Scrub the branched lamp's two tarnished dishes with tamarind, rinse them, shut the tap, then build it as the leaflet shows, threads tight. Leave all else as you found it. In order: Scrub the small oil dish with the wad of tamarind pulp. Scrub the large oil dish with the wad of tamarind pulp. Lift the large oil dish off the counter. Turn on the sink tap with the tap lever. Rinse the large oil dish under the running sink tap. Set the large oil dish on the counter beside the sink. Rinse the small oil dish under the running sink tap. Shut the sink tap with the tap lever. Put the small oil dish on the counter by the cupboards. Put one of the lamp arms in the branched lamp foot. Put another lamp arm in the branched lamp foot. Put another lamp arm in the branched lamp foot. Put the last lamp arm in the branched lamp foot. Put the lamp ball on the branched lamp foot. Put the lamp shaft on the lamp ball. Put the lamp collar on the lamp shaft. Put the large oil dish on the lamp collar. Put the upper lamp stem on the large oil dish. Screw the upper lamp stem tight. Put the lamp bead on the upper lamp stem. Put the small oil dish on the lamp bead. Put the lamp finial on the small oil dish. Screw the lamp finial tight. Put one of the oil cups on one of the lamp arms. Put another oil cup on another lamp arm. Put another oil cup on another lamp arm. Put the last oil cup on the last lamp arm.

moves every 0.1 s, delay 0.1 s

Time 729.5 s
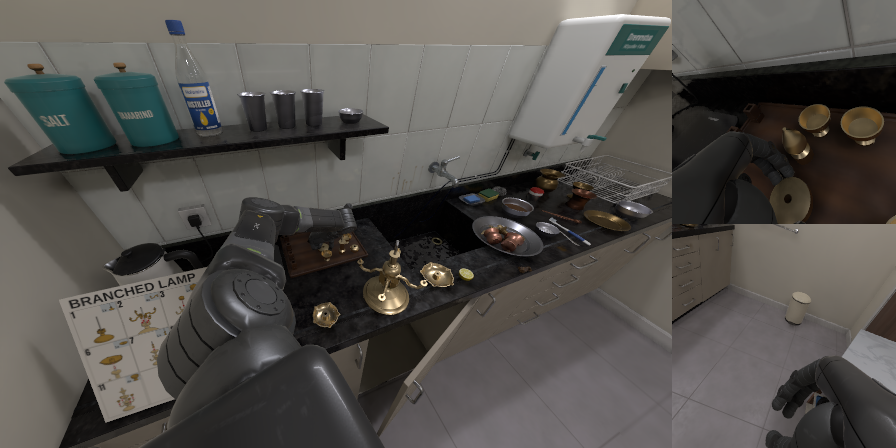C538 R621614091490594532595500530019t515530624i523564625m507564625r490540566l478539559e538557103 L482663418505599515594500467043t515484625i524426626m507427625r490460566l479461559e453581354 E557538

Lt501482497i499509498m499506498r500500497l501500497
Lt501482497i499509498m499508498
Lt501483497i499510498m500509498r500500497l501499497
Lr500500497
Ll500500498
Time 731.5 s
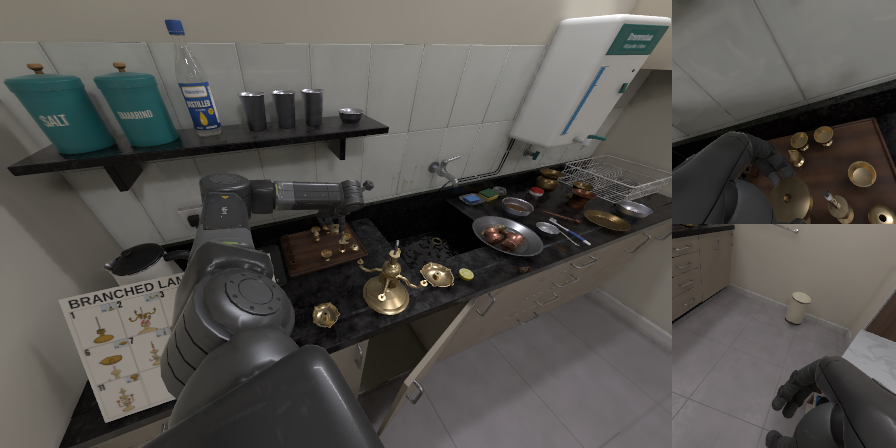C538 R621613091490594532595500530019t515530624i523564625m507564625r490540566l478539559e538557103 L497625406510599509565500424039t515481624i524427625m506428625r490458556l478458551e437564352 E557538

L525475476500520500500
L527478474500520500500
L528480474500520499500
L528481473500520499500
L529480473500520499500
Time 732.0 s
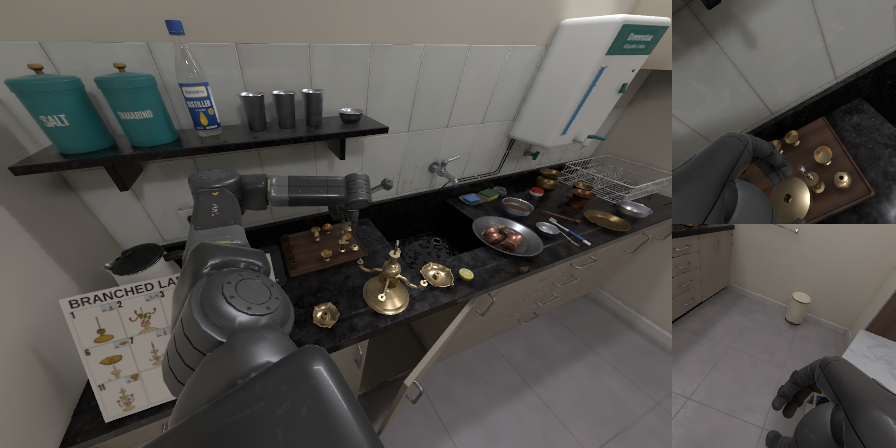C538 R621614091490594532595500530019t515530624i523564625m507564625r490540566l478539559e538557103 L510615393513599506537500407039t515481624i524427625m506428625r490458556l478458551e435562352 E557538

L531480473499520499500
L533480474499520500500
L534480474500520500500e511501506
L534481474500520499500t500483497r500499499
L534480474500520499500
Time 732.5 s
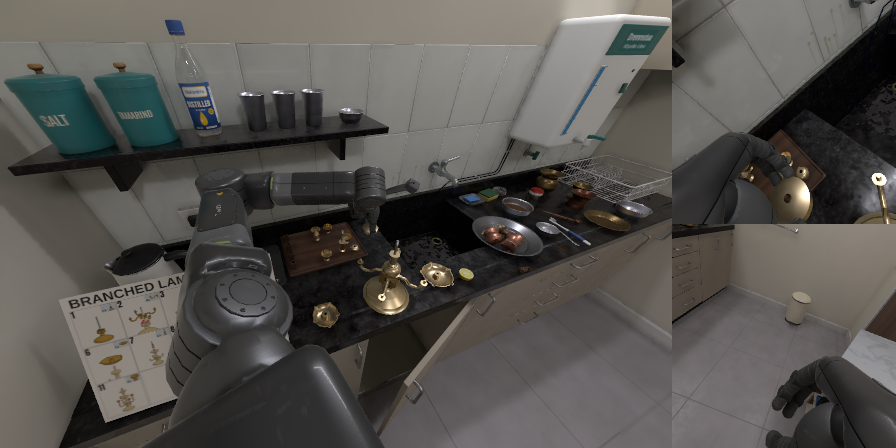C538 R621613091490594532595500530019t515530624i523564625m507564625r490540566l478539559e538557103 L525605380515599501504501400039t515481624i524427625m506428625r490458556l478458551e440563354 E557538

L530483477499517500500
L524486482499514500500
L515491490500509499500
L507495496500504499500
hold
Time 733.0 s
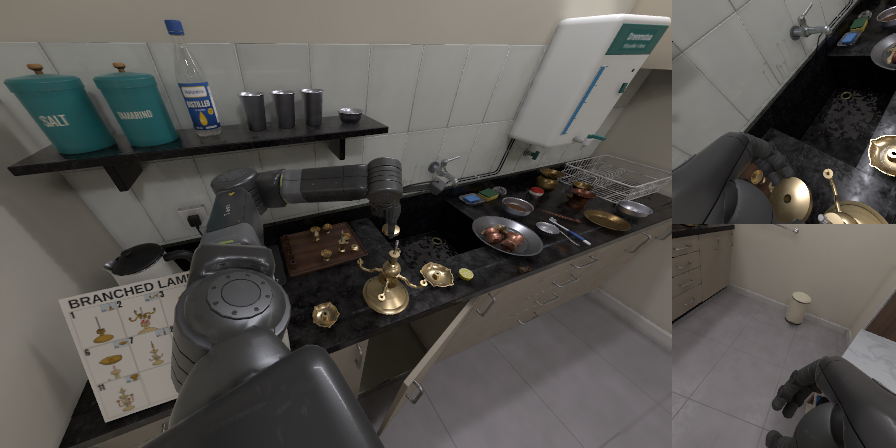C538 R621614091490594532595500530019t515530624i523564625m507564625r490540566l478539559e538557103 L535599372515599498483500401039t514482624i524427625m506427625r490457556l478458551e445564356 E557538

hold
hold
L505502495
L509503488500500501500
L511505484
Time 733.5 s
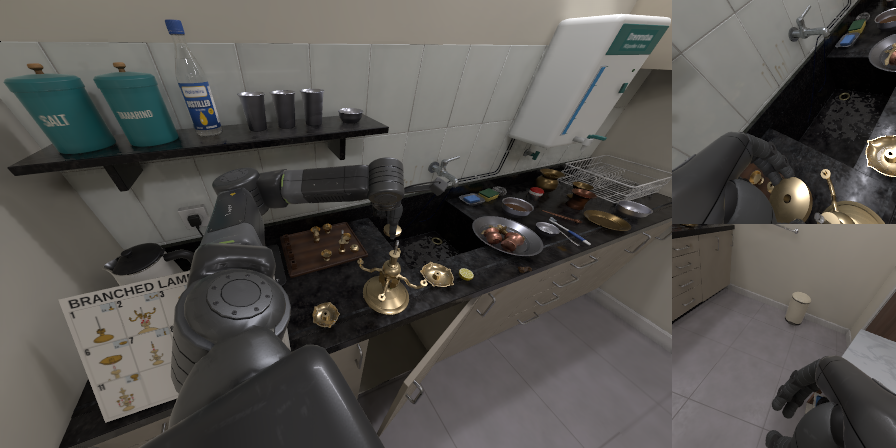C538 R621613091490594532595500530019t515530624i523564625m507564625r490540566l478539559e538557103 L537600370515599498483500401039t514482624i524427625m506427625r490457556l478458551e448565356 E557538

L509505488500500501500
L505504494
L502501498
hold
hold
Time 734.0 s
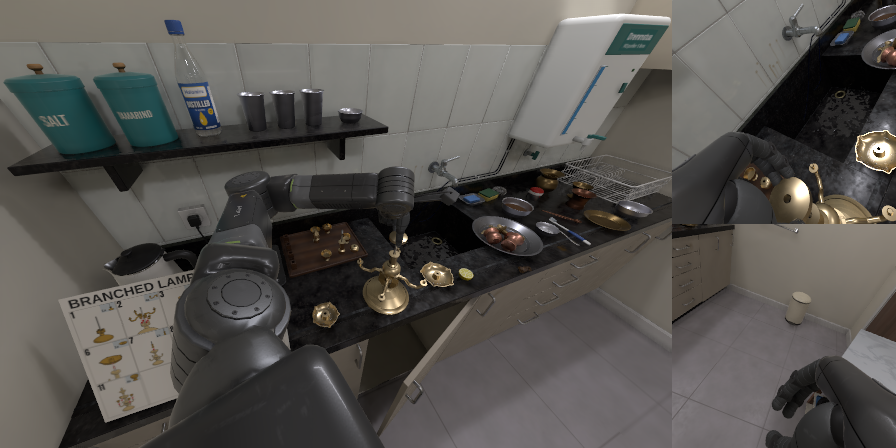C538 R621613091490594532595500530019t515530624i523564625m507564625r490540566l478539559e538557103 L539601366514599498483500401039t514482624i524427625m506427625r490457556l478458551e451567357 E557538

Lt502482496
L500500502
L500502502
L500504502499500501500
L500505502
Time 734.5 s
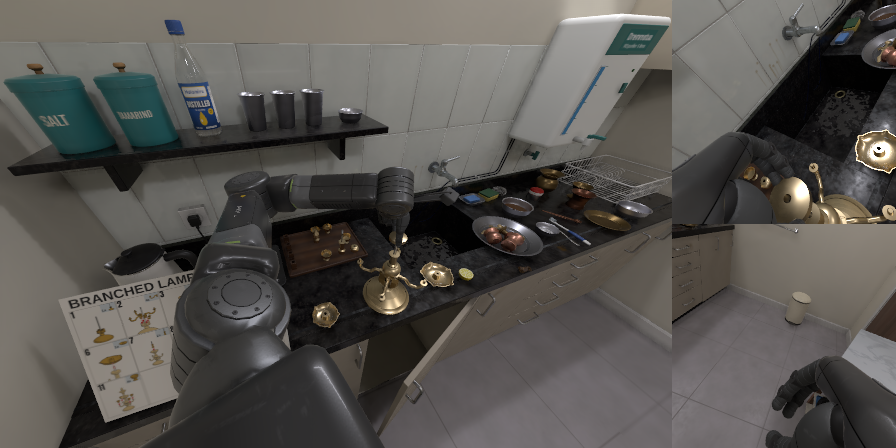C538 R621614091490594532595500530019t515530624i523564625m507564625r490540566l478539559e538557103 L539602366514599497483500401039t514481624i524427625m506427625r490457556l478458551e451567357 E557538

L501505501
L500504501
L500503501
hold
hold
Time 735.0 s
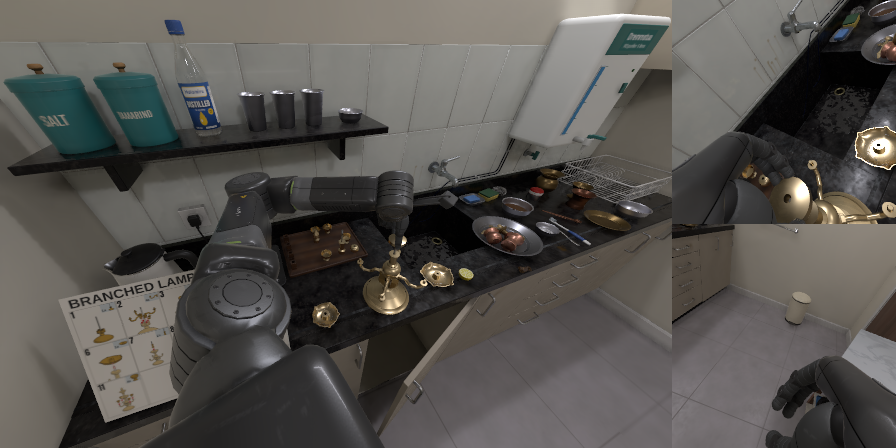C538 R621613091490594532595500530019t515530624i523564625m507564625r490540566l478539559e538557103 L539604366514599497483499401039t514481624i524427625m506427625r490457556l478458551e451567357 E557538

hold
L501512502
L501524501501500500500
L500530501
L500526501t501487498i499507499m500506498
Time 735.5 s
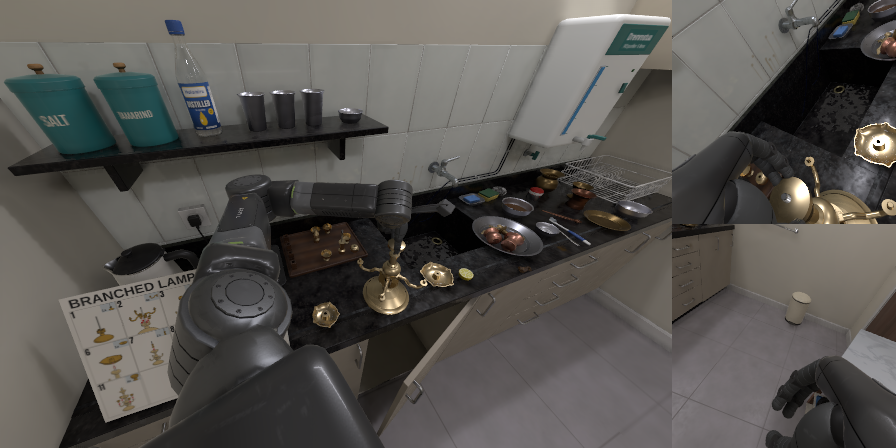C538 R621614091490594532595500530019t515530624i523564625m507564625r490540566l478539559e538557103 L539611366514599498483500401039t514482624i524427625m506428625r490457556l478458551e450569357 E557538

L500516502t500496500i500502500m500502500
Lt500501500i500499500m500499500
Lt500501500i500499500
Lt500501500i500498500m500498500
L501501501t500502500i500498500m500497500
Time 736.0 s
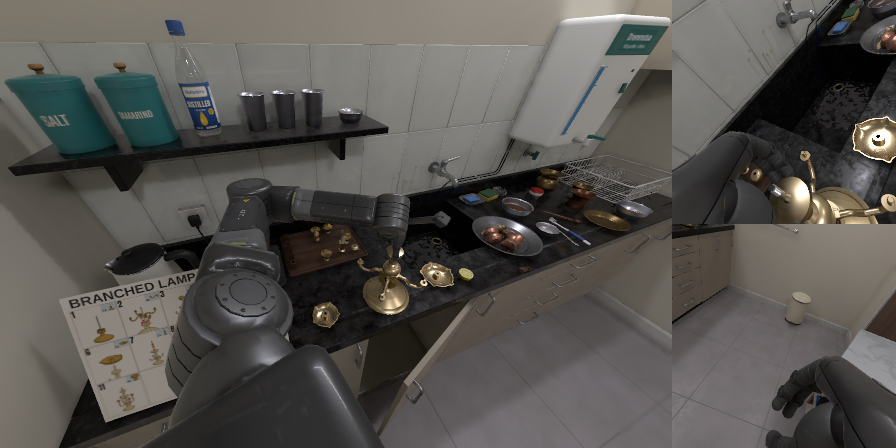C538 R621614091490594532595500530019t515530624i523564625m507564625r490540566l478539559e538557103 L539615366514599498483500401043t514484624i524425625m507426625r490457556l478458551e450570357 E557538

Lt500505500i500494500m500493500r500501501l500501501
Lr500501502
Lt501502500r500500505l500501504
Lr500501504l501501504
Lr500501507l501501506
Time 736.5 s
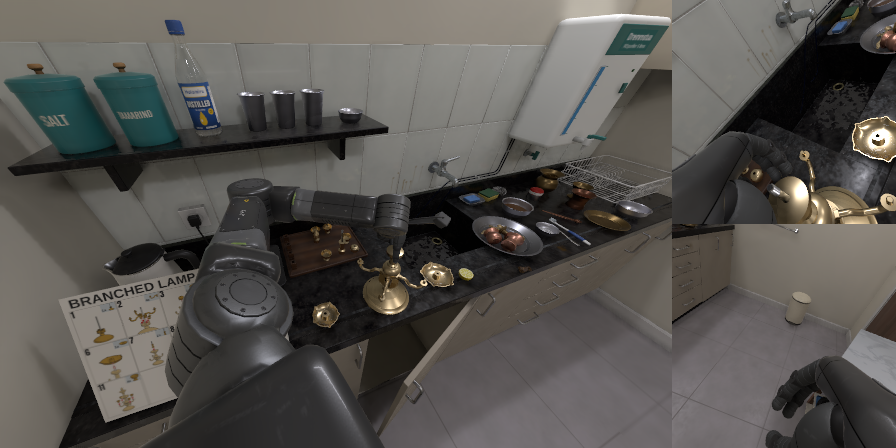C538 R621614091490594532595500530019t515530624i523564625m507564625r490540566l478539559e538557103 L539615366514599498483500401053t515488624i524420625m507419625r490458560l478460554e450570357 E557538

hold
Lr500501504l500501504
Lr500500502l500500502
hold
Lr500500501
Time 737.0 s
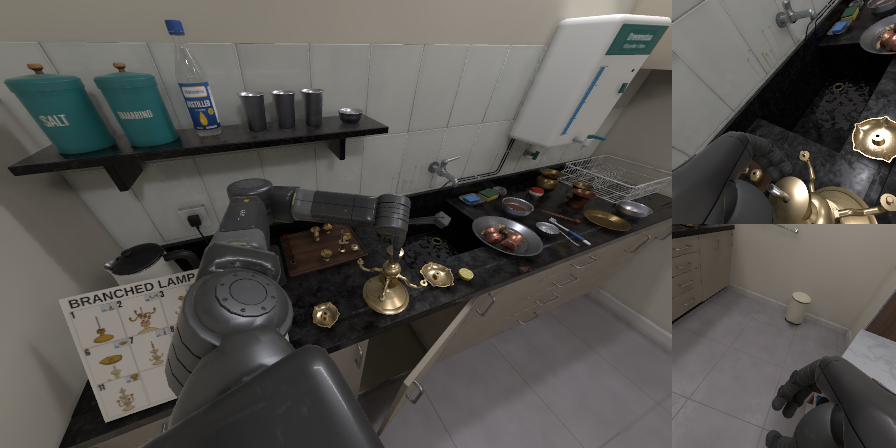C538 R621614091490594532595500530019t515530624i523564625m507564625r490540566l478539559e538557103 L539615366514599498483500401053t515488624i524420625m507419625r490459566l478461559e450570357 E557538

L501493502
L503481502
L516477501500499500500t500494500i500506500m500506500e519498505
L535485500500496502500t500489500i500511500m500511500e546507507
L552500500499494504500t500499500i500501500m500502500e565514506
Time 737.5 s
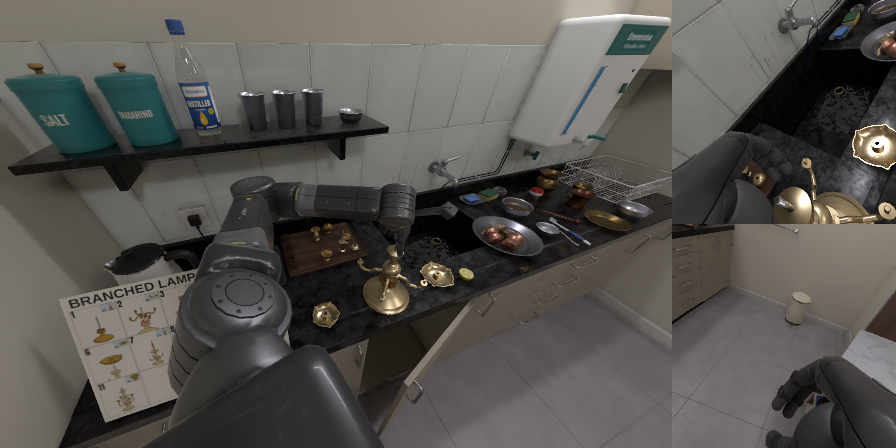C538 R621613091490594532595500530019t515530624i523564625m507564625r490540566l478539559e539556103 L545608366513599498485500401043t515483625i524425626m507424625r490460566l478461559e458570358 E557538

L559512502499493504500t500494499i499503499m500502499r500500499
L556525505500493504500t500499500i500503500m500503500r500501500
L550534507501493503500t500496500i500505500r500501500
L542542510502494503500t500496500i500504500m500504500r500500501
L537546514502494503500t500497500i500501500m500501500r500499500
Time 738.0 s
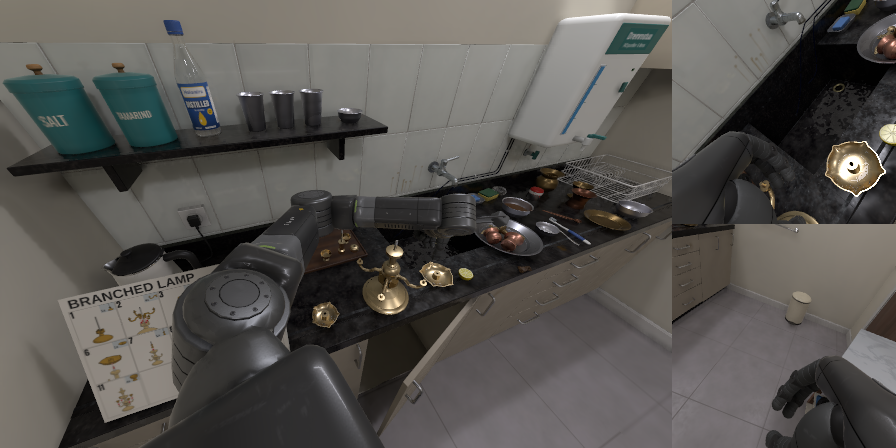C538 R621614091490594532595500530019t515530624i523564625m507564625r490540566l478539559e537557103 L570621368506600499497499400033t515478624i524430625m507429625r490460566l478461559e487579356 E557538

L533549518501494502500t500491498i499504499m500504499r500499498l501500499
L530551523501494502500t499500500i500500501m500501500r500500499l501500500e536514483
L526551526501495502500t500495499i500503499m500503499r500500499l500500499
L524550528501495502500t500503501i500499501m500499501r500500501l500500501
L520545525500496501500
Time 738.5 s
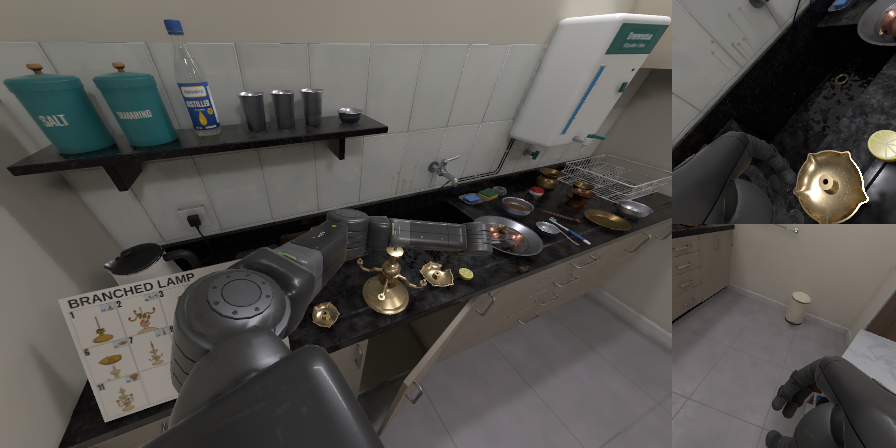C538 R621613091490594532595500530019t515530624i523564625m507564625r490540566l478539559e537556103 L584644378502600500506500400025t515473624i524433625m507432625r490460565l479461559e506586347 E557538

L515536521500497501500
L509524514
L504512507501499500500
hold
hold
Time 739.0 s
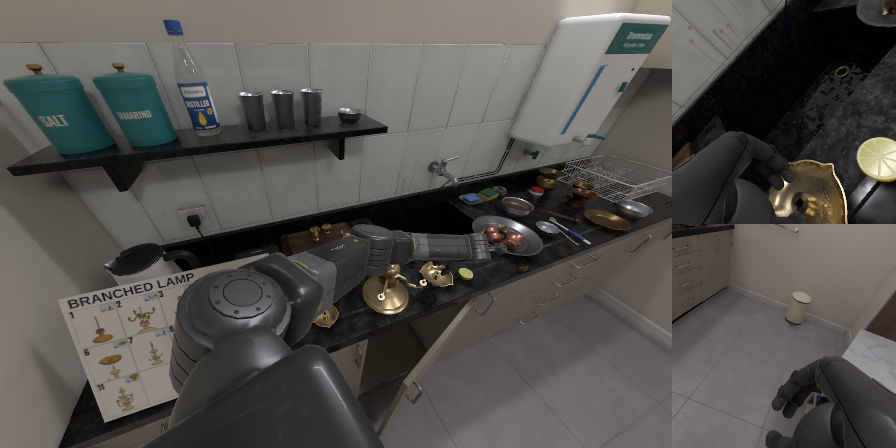C538 R620613091490594532595500530019t515530624i523564625m507564625r490540566l478539559e537556103 L588655384500600500509500400029t515475624i523431626m507431626r490460566l479461560e515589340 E557538

hold
hold
hold
L499500501
hold
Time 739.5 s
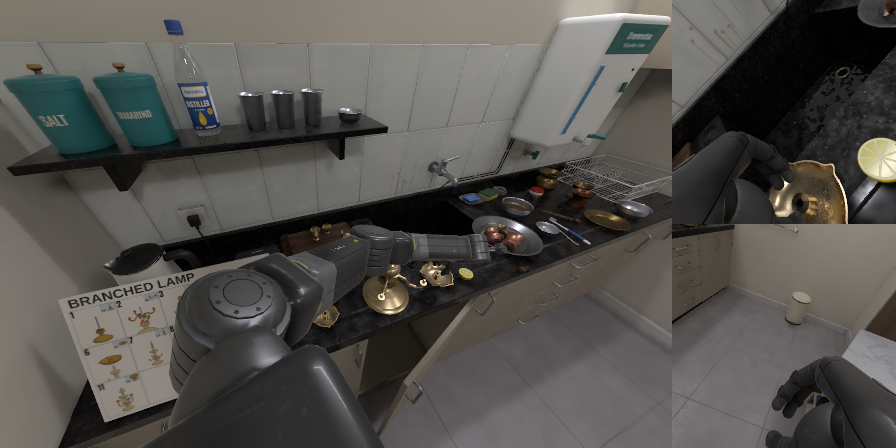C538 R620613091490594532595500530019t515530624i523564625m507564625r490540566l478539559e537556103 L588655384500600500509500400029t515475624i523431626m507431626r490460566l479461560e515589340 E557538

hold
hold
L499508500
L499517500
L499522499499499500500
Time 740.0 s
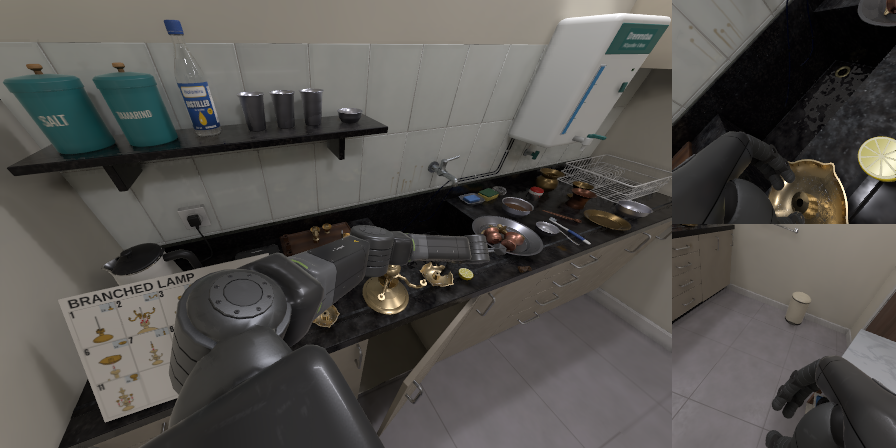C538 R621613091490594532595500530019t515530624i523564625m507564625r490540566l478539559e537556103 L588658384500600500509500400029t515475624i523431626m507431626r490460566l479461560e515591339 E557538

L500519500
L501511500
L500505501
hold
Lt500497500i500505500m500504500
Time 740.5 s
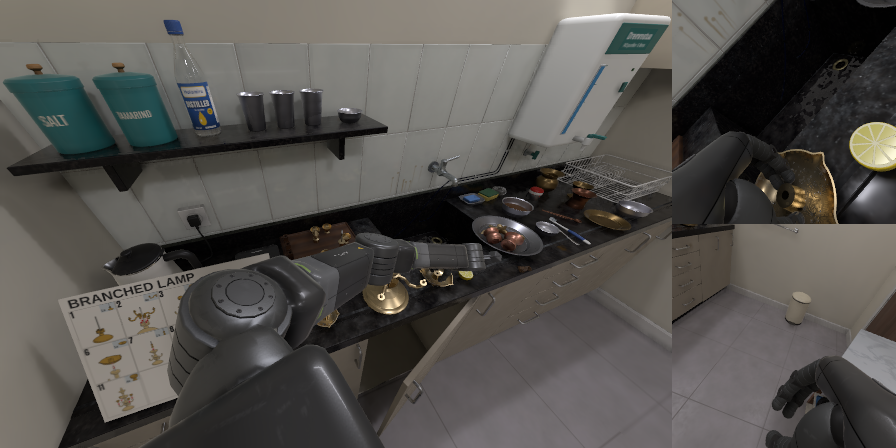C538 R621613091490594532595500530019t515530624i523564625m507564625r490540566l478539559e537556103 L588663384500600499510499401029t515475624i523431626m507431626r490460566l479461560e517593337 E557538

Lt500495500i500507500m500506500
Lt500495500i500507499
Lt500495500i500502499m500506500
Lt500501500i500501499m500506499
Lt500496499i500505499m500503499
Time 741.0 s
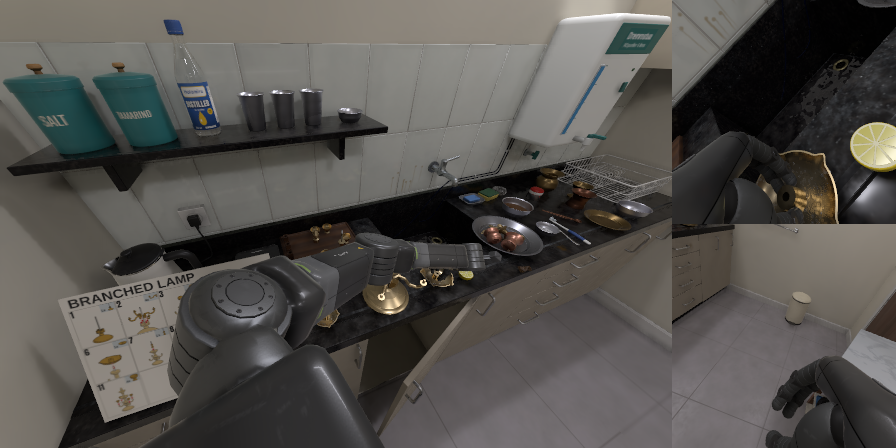C538 R620613091490594532595500530019t515530624i523564625m507564625r490540566l478539559e537556103 L588663384500600500510499401020t515471625i524436626m507437626r490460566l479461560e517593337 E557538

Lt501486496i499510498m499506497r500500497l500500498
Lt501484495i499508498
Lt502483495i499508498m499507497r500500497l501500497
Lt502482494i498509497m500507497r500500497
Lr500500497l501499498
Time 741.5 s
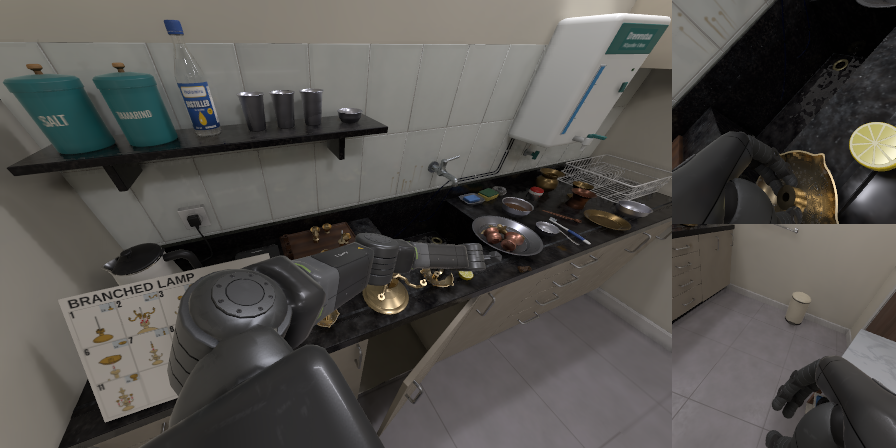C538 R621613091490594532595500530019t515530624i523564625m507564625r490540566l478539559e537556103 L588663384500600500510500401016t515470624i524438626m506439625r490460563l479461557e517593337 E557538

Lt502481494i498511496m500509496r500500497l500500498
Lt502480494r500500497l500500498
Ll500500498
L499493501t502479493r500499497l500499498
L499481501500501500500i498511497m500510496l500499498
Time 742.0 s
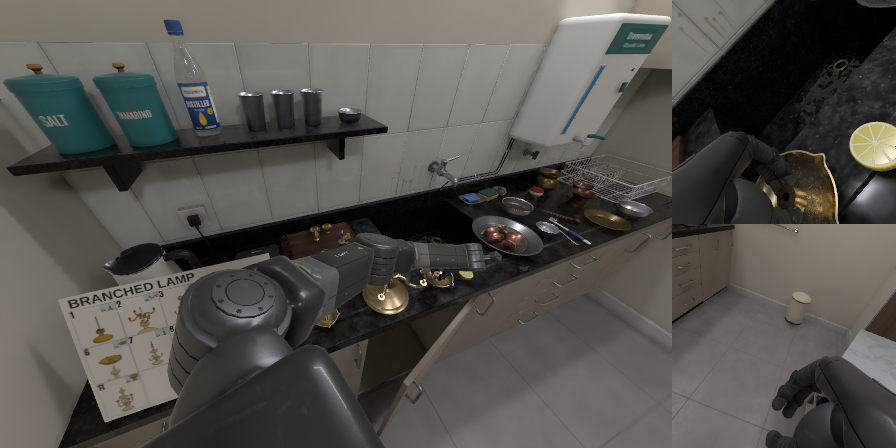C538 R620613091490594532595500530019t515530624i523564625m507564625r490540566l478539559e537556103 L588662383500600499510499401016t515469624i524439625m506439625r490460559l479460553e517593337 E557538

L495467502500503500500t503477492i497512496l500499498
L489455502500506500500t503475490i497514495m500512494r499499499e473482527
L481450502500509500500t503475491l500499499e464480531
L477447501499511500500r500499499e461478530
L475447501499513500500t503476491r500499499e459478527
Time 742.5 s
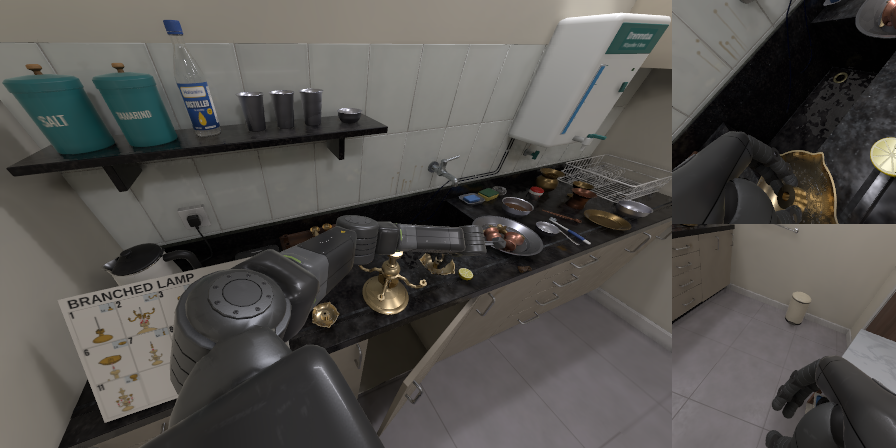C538 R620613091490594532595500530019t515530624i523564625m507564625r490540566l478539559e537556103 L582643384500600500499500400015t515469624i524438626m506438626r490458557l478458551e503585348 E557538

L475446502499514500500
L474447503499514500500
L473447503499515501500
L471449503500516501500
L469449504500518500500
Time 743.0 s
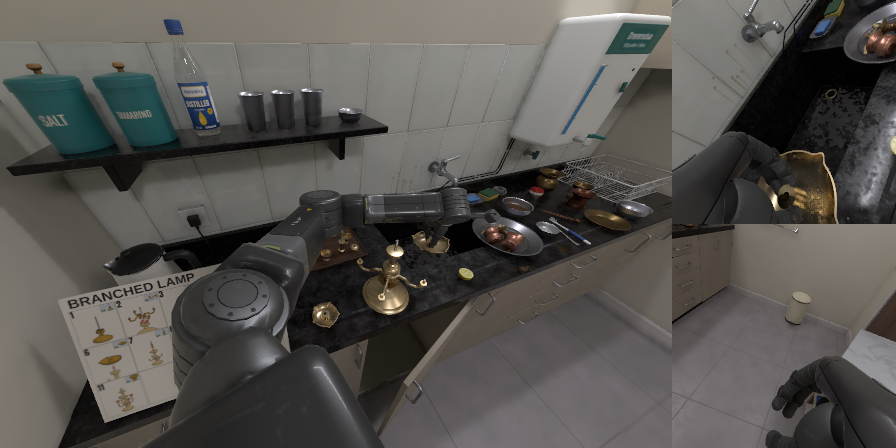C538 R621613091490594532595500530019t515530624i523564625m507564625r490540566l478539559e538556103 L569618384500600500475500403015t515469624i524438626m506438625r490458556l478458551e484575357 E557538

L464454502500519500500
L459460499500519500500e448478505
L454469494500519501500
L450476491499518500500
L455484489499516500500
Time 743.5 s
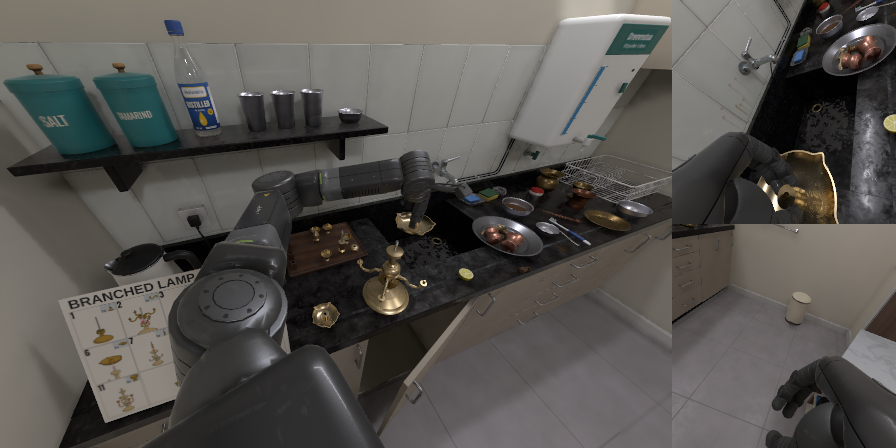C538 R621614091490594532595500530019t515530624i523564625m507564625r490540566l478539559e538557103 L549600382500600501446500416015t515469624i524438626m506438625r490458556l478458551e458566359 E557538

L464489491499512500500
L478493495499508500500
L490497499
L499499501500501500500
hold
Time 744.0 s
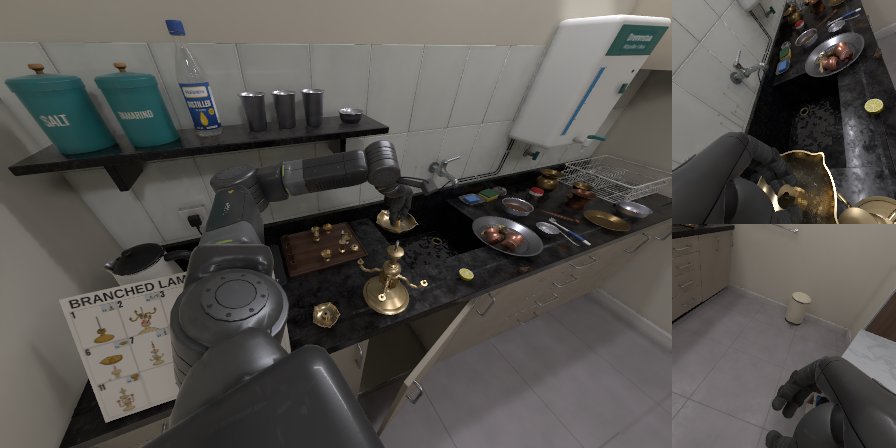C538 R621614091490594532595500530019t515530624i523564625m507564625r490540566l478539559e538557103 L539597379500600500437500423015t515469624i524438626m506438625r490458556l478458551e446563356 E557538

hold
L499500492
L499500482501500501500
L499501475502500501500
L500502473502500500500
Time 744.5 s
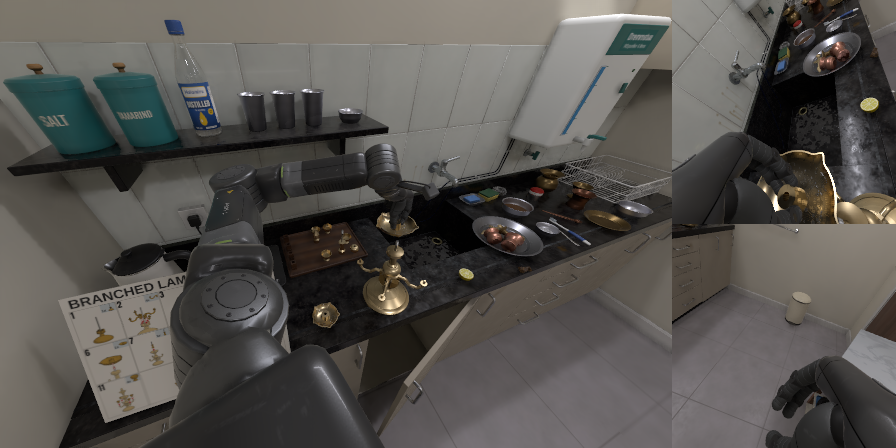C538 R621614091490594532595500530019t515530624i523564625m507564625r490540566l478539559e538557103 L539598373499600502437501423015t515469624i524438626m506438625r490458556l478458551e446563356 E557538

L500504477502500500500
L500504482
L500503491
hold
Li497515495m499512495r500499500
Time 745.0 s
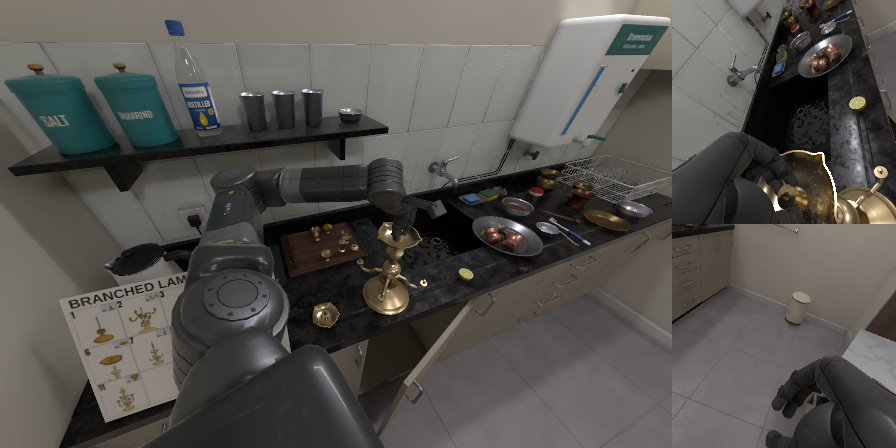C538 R621614091490594532595500530019t515530624i523564625m507564625r490540566l478539559e538557103 L539600366499600504437503423015t515469624i524438626m506438625r490458556l478458551e446563356 E557538

hold
L501499501
hold
hold
L501499501
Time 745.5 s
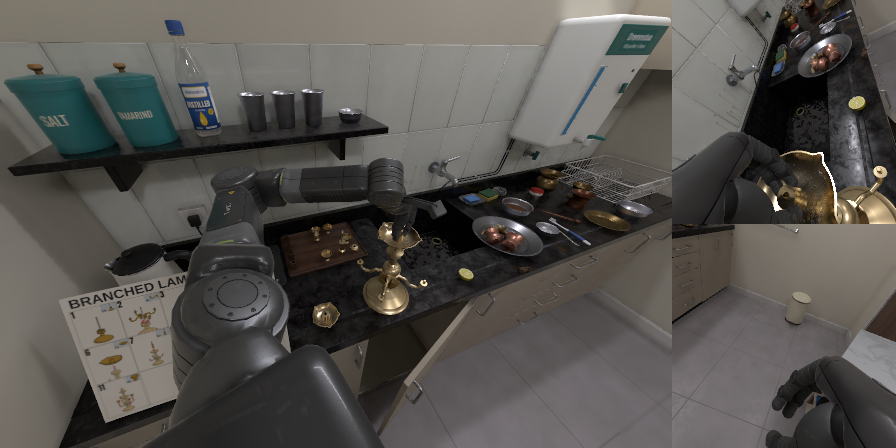C538 R621614091490594532595500530019t515530624i523564625m507564625r490540566l478539559e538557103 L539600365499600504437503423015t515469624i524439626m505439626r490457556l478458551e446563356 E557538

L502499501
hold
hold
hold
hold
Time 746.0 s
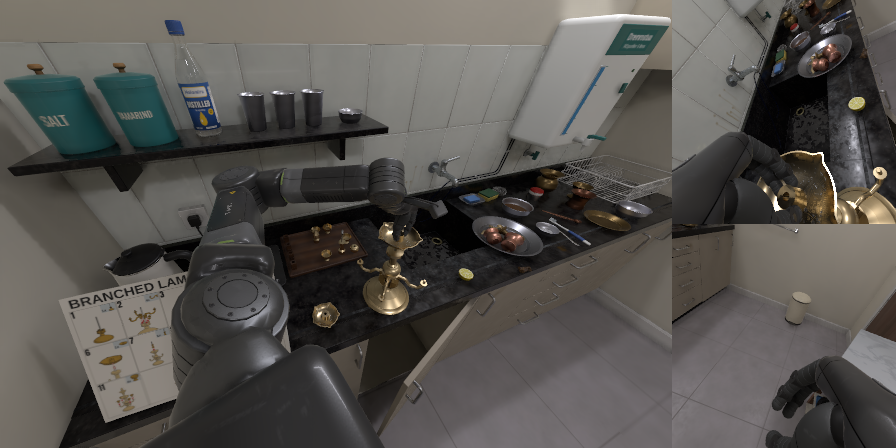C538 R621614091490594532595500530019t515530624i523564625m507564625r490540566l478539559e538557103 L539600365499600504437503423015t515469624i524439626m505439626r490457556l478458551e446563356 E557538

L500501501i497515494
L500503501
L499505501
L500505502
L500504502
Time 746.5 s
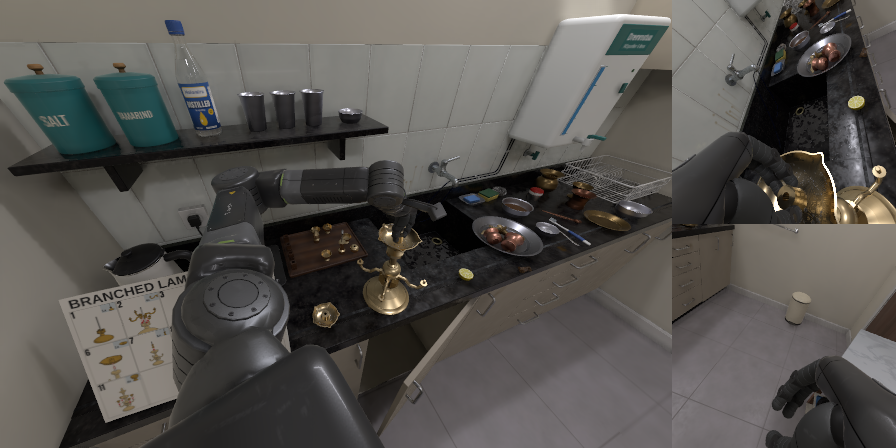C538 R621614091490594532595500530019t515530624i523564625m507564625r490540566l478539559e538557103 L539601365499600504436503423015t515469624i524439626m505439626r490457556l478458551e446563356 E557538

L500504502501500500500
hold
hold
hold
hold
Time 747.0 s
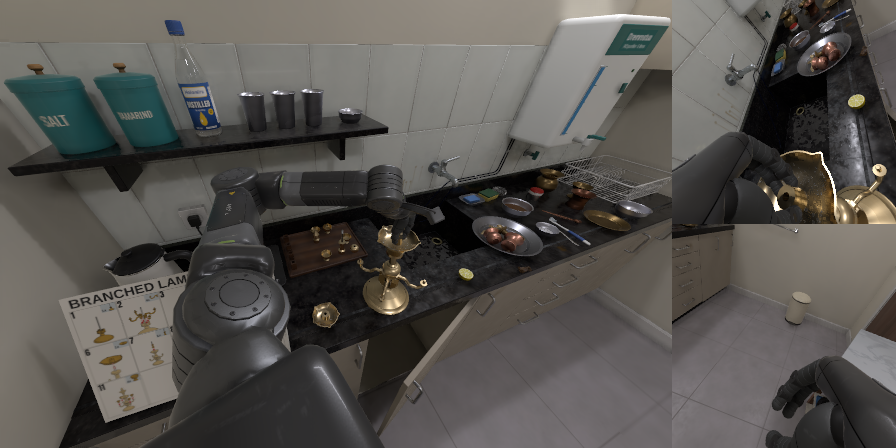C538 R621614091490594532595500530019t515530624i523564625m507564625r490540566l478539559e538557103 L539602366499600505436503423015t515469624i524439626m505439626r490457556l478458551e445564356 E557538

hold
hold
L499500502
hold
hold
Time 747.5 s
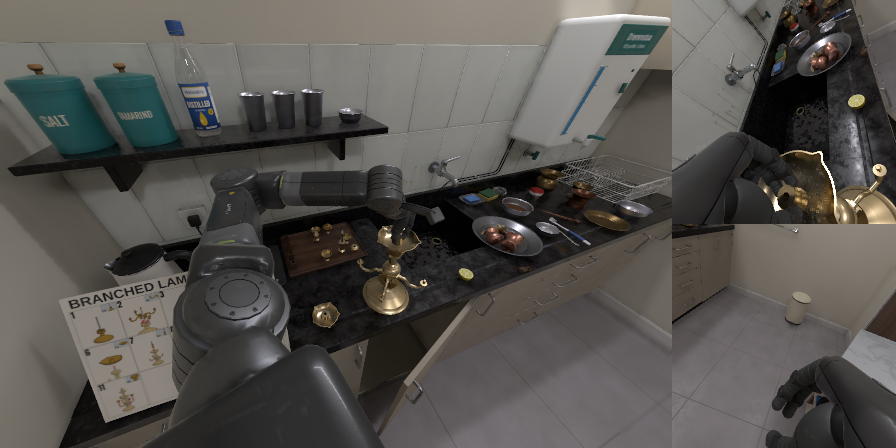C538 R621614091490594532595500530019t515530624i523564625m507564625r490540566l478539559e538557103 L539603366499600505436503423015t516469624i524439626m505439626r490457556l478458551e445564356 E557538

hold
L500507502i497516494
L500515502499500500500
L500519502
L500517502t501482494i497512495m500508496
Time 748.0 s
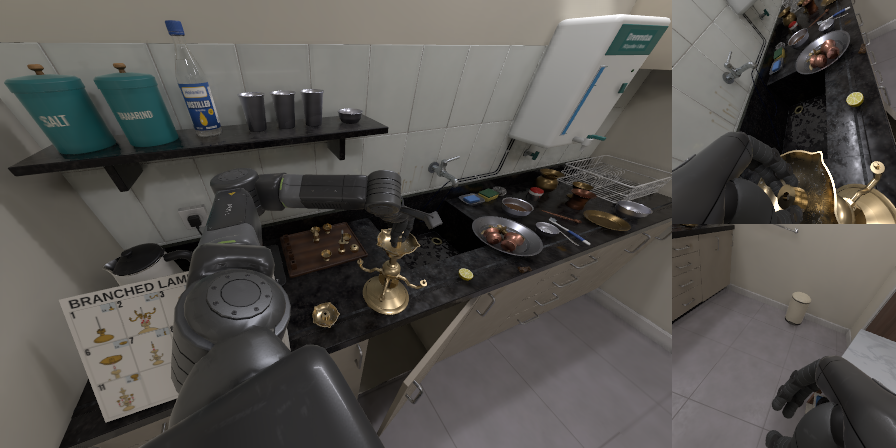C538 R621614091490594532595500530019t515530624i523564625m507564625r490540566l478539559e538557103 L539607366499600504436503423015t516469624i525439626m505439626r490457556l478458551e445564356 E557538

L500511502t500494499i499504499m500503499
Lt500501500i500499500m500499500
Lt500501500i500499500m500498500
Lt500501500i500498500m500498500
Lt500502500i500498500m500498500
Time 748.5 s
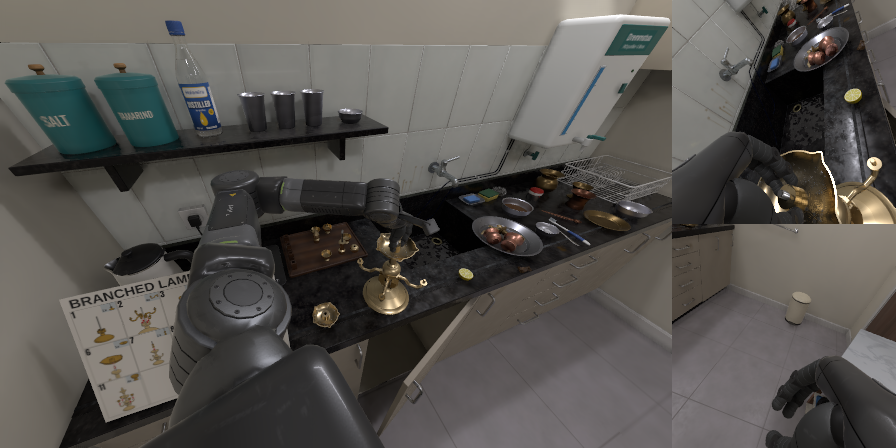C538 R621614091490594532595500530019t515530624i523564625m507564625r490540566l478539559e538557103 L539610366500600504436503423019t516471625i525437626m505437626r490457556l478458551e444565356 E557538

Lt500505500i500494500m500494500r500501501l500501501
Lt499505500i499494500m500494500r500500503l500500503
Lt499502500m501496500r500501504l501502505
Li499499500r500503505l500501503
Lr500502506l501502504
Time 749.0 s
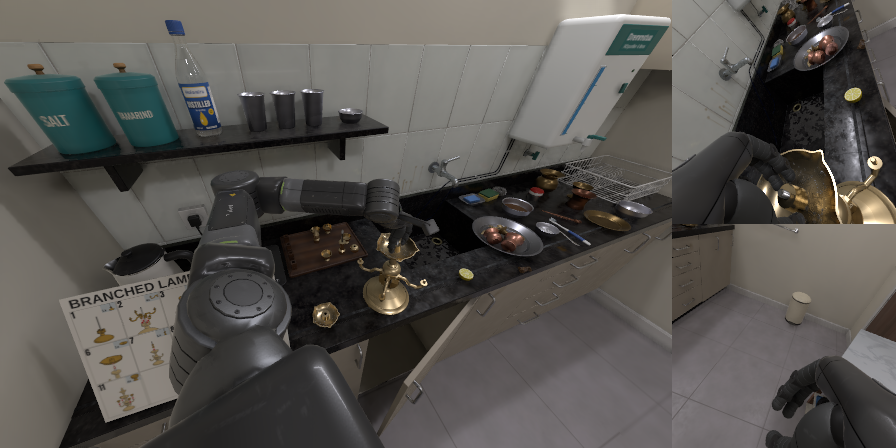C538 R621614091490594532595500530019t515530624i523564625m507564625r490540566l478539559e538557103 L539610366499600504437503423030t515476625i524430626m506431626r490459560l478460555e444565355 E557538

Ll501501504
Ll501501503
Lr500500502l500500502
hold
hold
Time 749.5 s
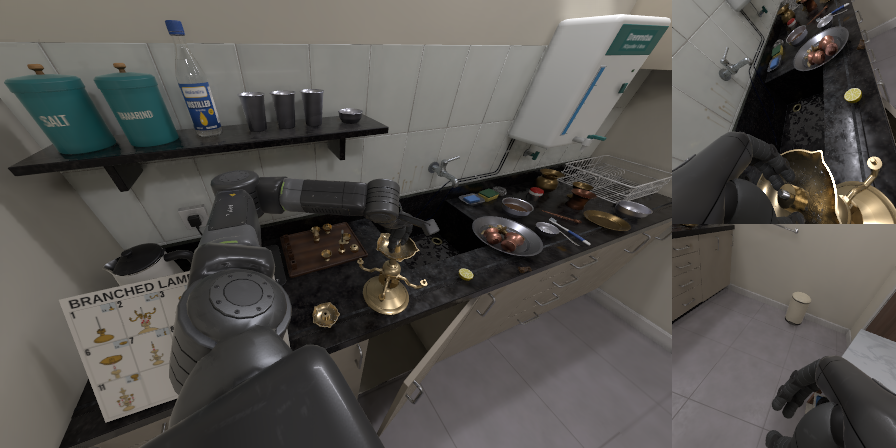C538 R621614091490594532595500530019t515530624i523564625m507564625r490540566l478539559e538557103 L539610366499600504436503423029t515475625i524431626m506431626r490460566l479461560e445565355 E557538

L500488502
L497478506t500502500i500499500m500498500
L489478518
L479490531499500500500
L471502541
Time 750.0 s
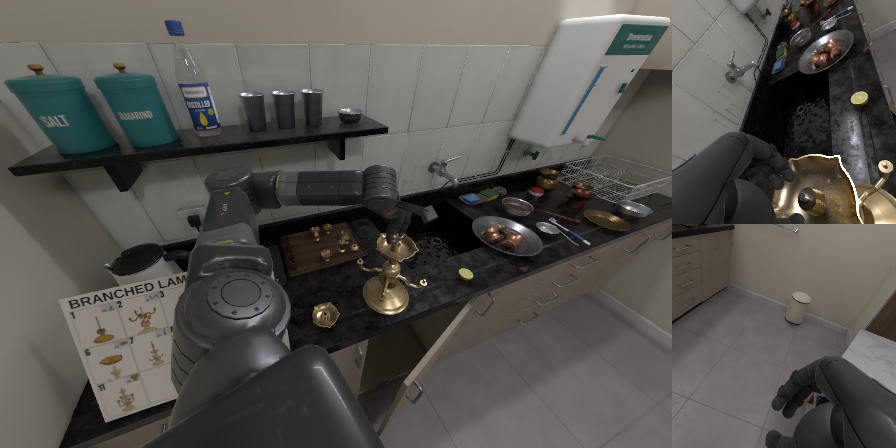C538 R621614091490594532595500530019t515530624i523564625m507564625r490540566l478539559e538557103 L535603371499600504436503423032t515477625i524430626m506430626r490460566l478461560e440562354 E557538

L468509545498500500500
L468515545
L470520544
L470525543499500500500
L472527541
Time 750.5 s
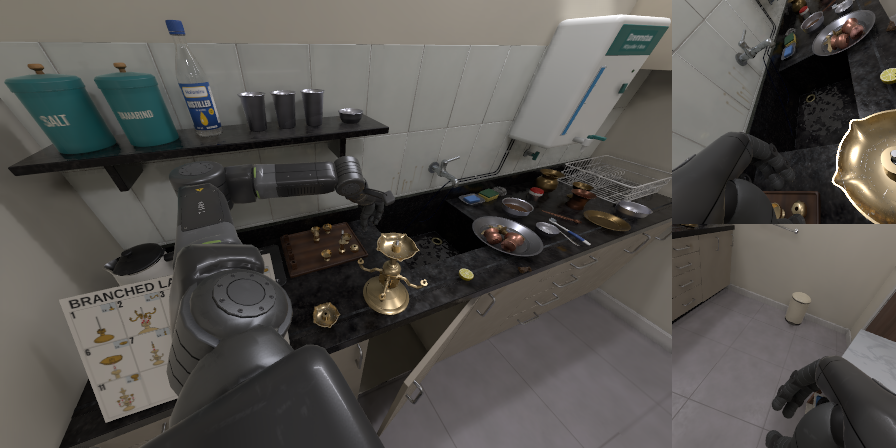C538 R621614091490594532595500530019t515530624i523564625m507564625r490540566l478539559e539557103 L519611392499600502436501423033t515477625i524430626m506430626r490460566l478461560e429557349 E557538

L472531540
L474533537499500500500
L475535536
L477534533
L481529527
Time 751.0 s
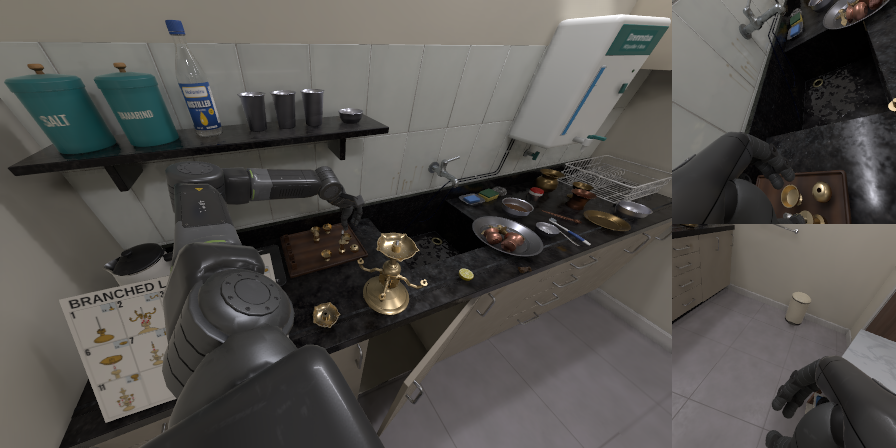C538 R621614091490594532595500530019t515530624i523564625m507564625r490540566l478539559e539557103 L506627409499600500436500423033t515477625i524430626m506430626r490460566l478461560e429558348 E557538

L486521520
L493510511
L498504504500499500500
hold
hold
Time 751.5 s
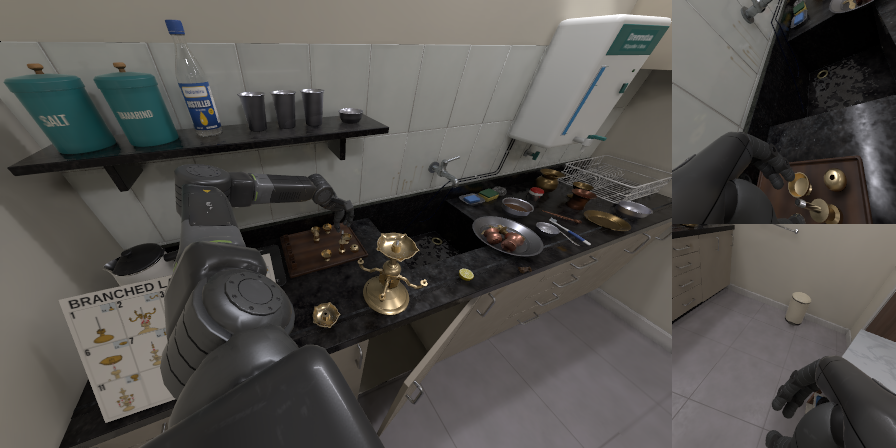C538 R621614091490594532595500530019t515530624i523564625m507564625r490540566l478539559e539557103 L502632414500600500437500422033t515477625i524430626m506430626r490460566l478461560e430559349 E557538

hold
hold
hold
L502500500
hold
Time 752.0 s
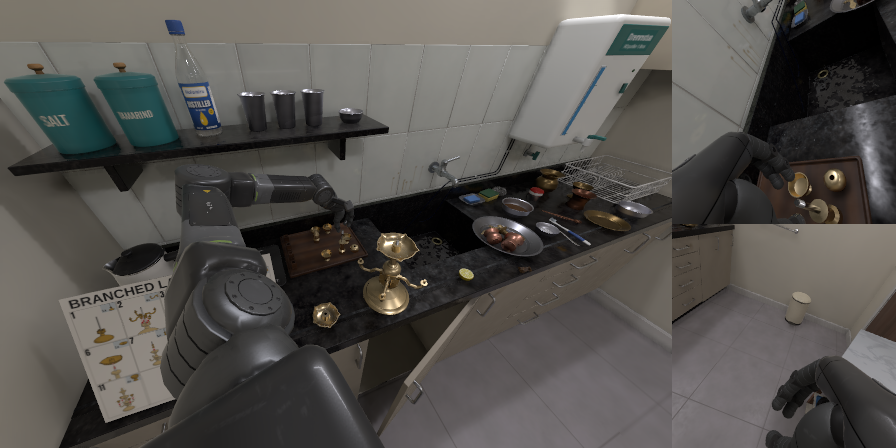C538 R621614091490594532595500530019t515530624i523564625m507564625r490540566l478539559e539557103 L502632414500600500437500422033t515477625i524430626m506430626r490460566l478461560e430559349 E557538

hold
hold
L500509500
L499519500500501500500
L498527500
